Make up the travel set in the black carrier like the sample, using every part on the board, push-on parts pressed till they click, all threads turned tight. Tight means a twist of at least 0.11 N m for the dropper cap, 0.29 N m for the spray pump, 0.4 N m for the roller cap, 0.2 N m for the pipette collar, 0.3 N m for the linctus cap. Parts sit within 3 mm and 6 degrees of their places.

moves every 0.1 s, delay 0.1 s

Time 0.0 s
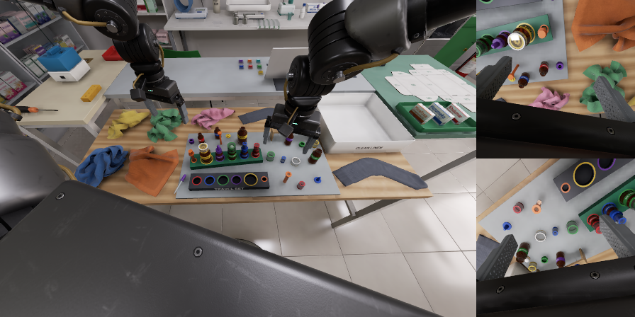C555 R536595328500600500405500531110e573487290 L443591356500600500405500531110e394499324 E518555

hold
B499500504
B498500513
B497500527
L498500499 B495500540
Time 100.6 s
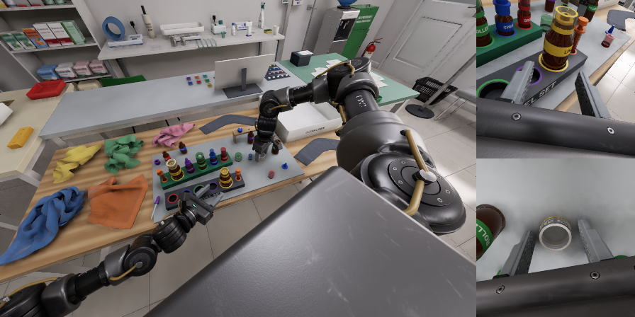C551 R530654380500600500436500423054e579552365 L479639325549531581586501448056e388614236 E464551

hold
hold
hold
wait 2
R500487499
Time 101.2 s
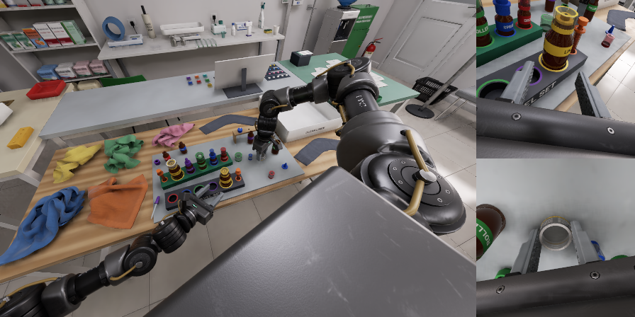C551 R530654380500600500436500423040e579552365 L479639325549531581586501448056e388614236 E464551

R499472499
R499455500e508475497
R499446500
R497444498
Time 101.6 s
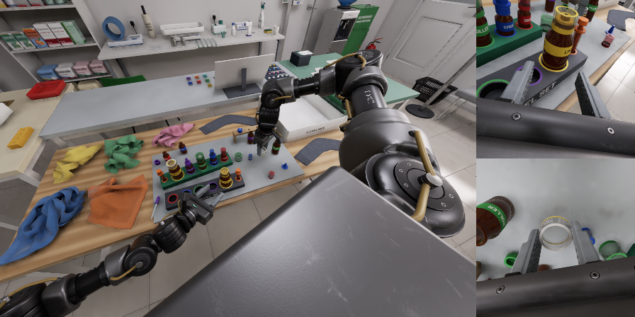C551 R529642380500600500436500423040e581548364 L479640325549531581586501448056e388615236 E464551

R495450494499499499500e501468496
R487462488499492499500e491471499
R478476480500484499500e485478502
R467488470500476500500
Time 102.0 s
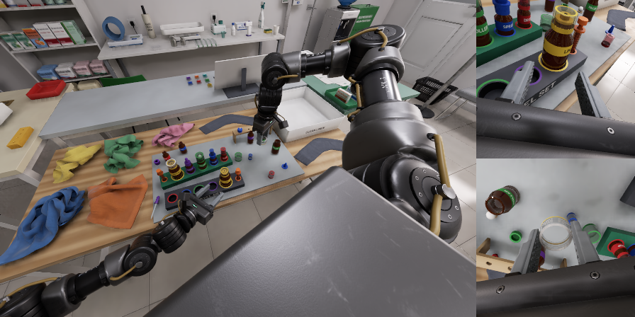C551 R526623376500600500442500419040e582535363 L479639325549531581586501448056e388614236 E464551

R460496463500471500500
R455500458499468500500
R454500457499467500500
R453500456499467500500e445492505
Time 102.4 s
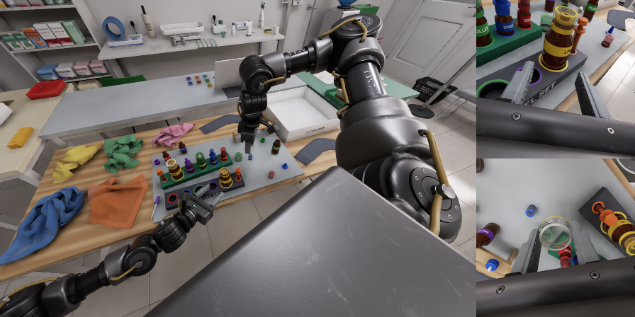C551 R507621359501600500486500401040e562530366 L479639325549531581586501448056e388614236 E464551

R455500457500469500500e443492502
R459500460500471500500e444492498
R464501466499475500500
R476505478499483501500
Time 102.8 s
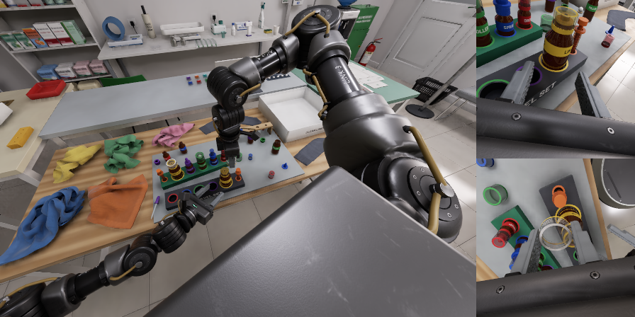C551 R491621343501600500526500404040e540527366 L479639325549531581586501448056e388614236 E464551

R487509488499491501500
R496508496
R499503499500499500500
hold
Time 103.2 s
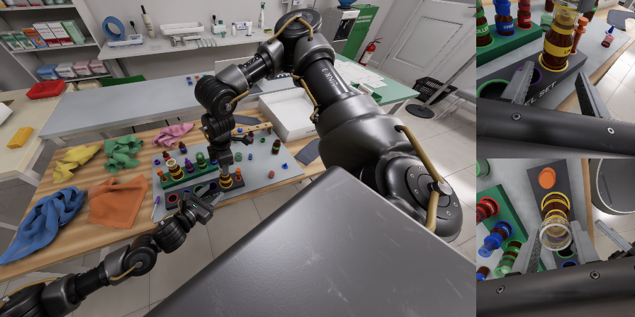C551 R487624339500600500534499406040e535529365 L478639325549531581586501448056e388614236 E464551

hold
hold
R501501500
R500502499
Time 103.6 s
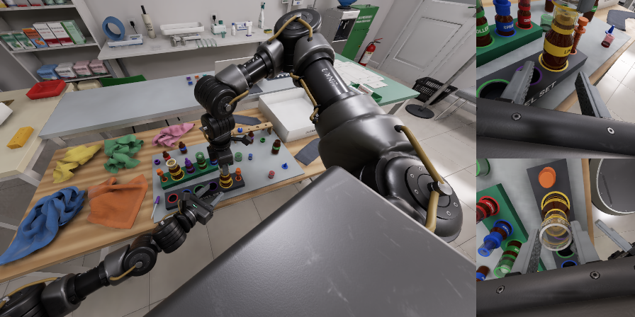C551 R487624339500600500535500406040e535529366 L479639325549531581586501448056e388614236 E464551

R499504498
R499505498
R500506499
R500506500
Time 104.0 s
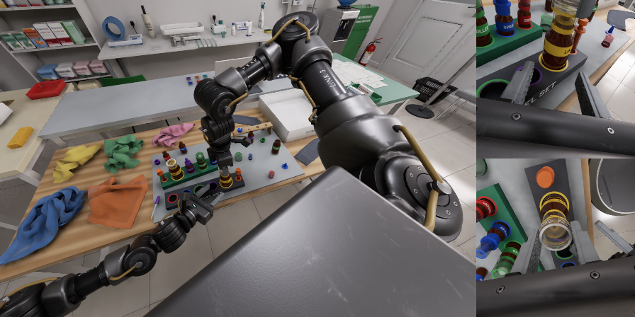C551 R487626339500600500534500406040e534531366 L479639325549531581586501448056e388614236 E464551

R500506500
R500509500
R500511500
R501513500
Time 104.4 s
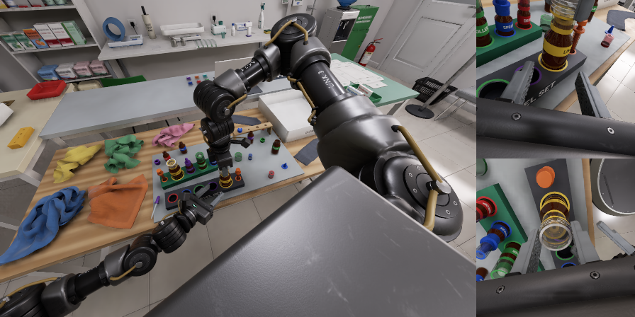C551 R486626339500600501534501406040e533531366 L478639325549531581586501448056e388614237 E464551

R501515500
R501516500
R502517500
R502514500
